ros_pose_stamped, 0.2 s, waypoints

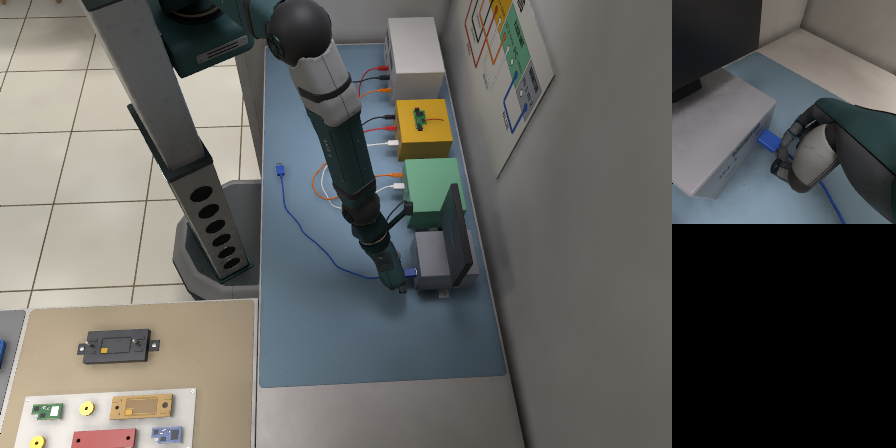R 192 -604 29, 40 0 -92, -38 -91 -17, 0, tips 17 37 106, 19 53 108, 7 45 63. Base. Camera -170 -873 1076, 26 39 -88, 85 -53 1
pose: {position: {x: 0.1921, y: -0.6037, z: 0.0291}, orientation: {x: -0.957, y: 0.207, z: -0.200, w: 0.046}}
gripper: {position: 0.0000}
thumb: {thumb_x: 0.0171, thumb_y: 0.0372, thumb_z: 0.1065}
index: {index_x: 0.0189, index_y: 0.0529, index_z: 0.1084}
middle: {middle_x: 0.0067, middle_y: 0.0448, middle_z: 0.0630}
base: {forward: 0.0000, left: 0.0000, turn_left: 0.000}

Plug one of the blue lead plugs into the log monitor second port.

pose: {position: {x: 0.1962, y: -0.6083, z: 0.0300}, orientation: {x: -0.958, y: 0.202, z: -0.197, w: 0.042}}
thumb: {thumb_x: 0.0205, thumb_y: 0.0542, thumb_z: 0.0960}
index: {index_x: 0.0229, index_y: 0.0370, index_z: 0.0964}
